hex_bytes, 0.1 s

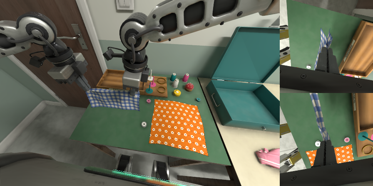R -27 278 241, -9 99 4, 14 -3 99, 2. L -222 280 268, 10 99 1, 14 -3 99, 2. Base. Head 9 50. Camera 1238, 0 76 65, 100 0 0

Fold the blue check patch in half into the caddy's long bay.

8339097DC78A805800FE18249097D27887FF7FFFB4800800800800800
